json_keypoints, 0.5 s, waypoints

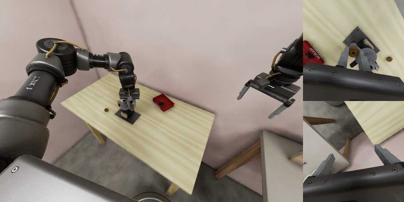R 558 -282 331, 0 0 -100, 64 77 0, 110. L 565 294 140, 0 0 -100, -29 96 0, 25. Base. Camera 128 24 673, 68 21 -71, 30 -95 0
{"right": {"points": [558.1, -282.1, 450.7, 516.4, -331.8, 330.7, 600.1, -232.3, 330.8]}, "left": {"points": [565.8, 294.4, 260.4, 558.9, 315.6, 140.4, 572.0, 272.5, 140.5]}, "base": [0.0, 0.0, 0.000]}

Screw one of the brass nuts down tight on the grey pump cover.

{"right": {"points": [558.0, -281.8, 450.7, 516.3, -331.5, 330.6, 600.0, -232.0, 330.7]}, "left": {"points": [566.4, 294.5, 247.6, 561.1, 311.1, 127.6, 571.2, 277.4, 127.6]}, "base": [0.1, 0.0, 0.000]}
